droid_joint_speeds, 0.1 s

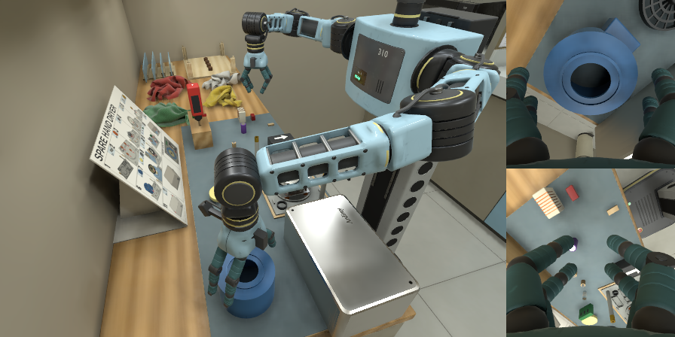R joints 84 80 -73 126 -84 100 77, 375 -306 1042, -1 0 -100, -86 51 0, 34, tips 19 -25 130, 19 25 131, -19 25 131, -19 -25 131. L joints 99 39 -114 52 -73 80 -131, 602 363 969, 0 -1 -100, -78 -63 0, 112, tips 19 72 127, 19 -73 127, -19 -73 128, -19 72 128. Torso joints 722. Base. Camera 655 659 1440, -20 -76 -62, -96 28 -3

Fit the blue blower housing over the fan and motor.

[0.00, 0.00, 0.00, 0.00, 0.00, 0.00, 0.00, 0.69, 0.000, 0.000, 0.000, 0.000, 0.000, 0.000, 0.000, 0.000, 0.000, 0.000, 0.000, 0.000, -0.04, -0.03, 0.00, -0.05, 0.00, -0.02, -0.02, 0.00, 0.000, 0.000, 0.000, 0.000, 0.000, 0.000, 0.000, 0.000, 0.000, 0.000, 0.000, 0.000, 0.000, 0.000, 0.000, 0.00]
